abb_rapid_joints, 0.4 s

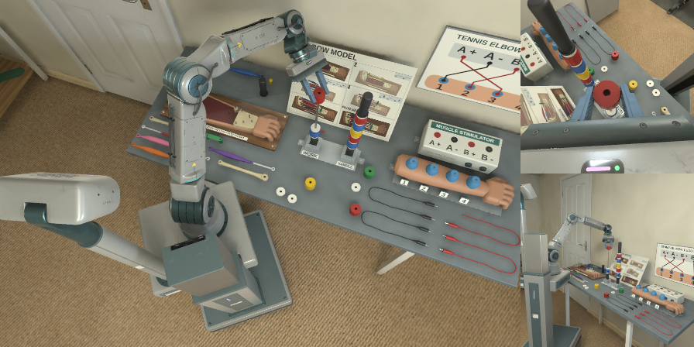R joints 24 31 -41 84 -24 81 -73, 245 -472 352, -67 -20 -71, -28 96 0, 39. Torso joints 505. Base. Camera -359 -167 1324, 39 -5 -92, -30 -95 -8
MoveAbsJ [24.4,31.4,-41.0,84.4,-24.0,81.4,-72.9], vmax, fine, tool0;
g_MoveTo 39.0;
Set_torso [505.4];
Set_base [0.0,0.0,0.0];

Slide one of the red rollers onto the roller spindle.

MoveAbsJ [25.4,30.8,-40.3,85.3,-22.4,79.7,-73.3], vmax, fine, tool0;
g_MoveTo 29.1;
Set_base [-0.3,0.0,0.0];
